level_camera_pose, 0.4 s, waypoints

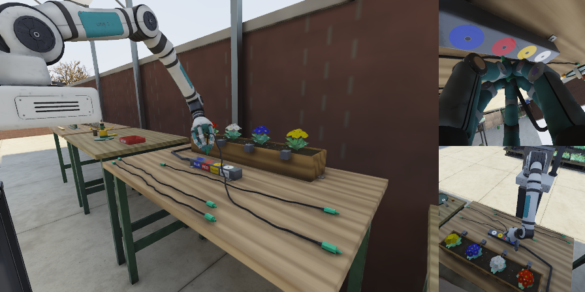R -62 214 915, 24 81 -53, 35 -58 -73, 10, tips 0 -14 143, 11 -4 148, 8 10 145, -8 10 145, -14 -4 148. Base. Camera 1119, -1 22 97, 100 3 0
R484554479524581447535442427010t500500500i500500500m500500500r500500500l500500500 B500500500

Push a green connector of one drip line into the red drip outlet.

R486555476525579444533439428000t500509494i472509480m488483486r513484486l528509480
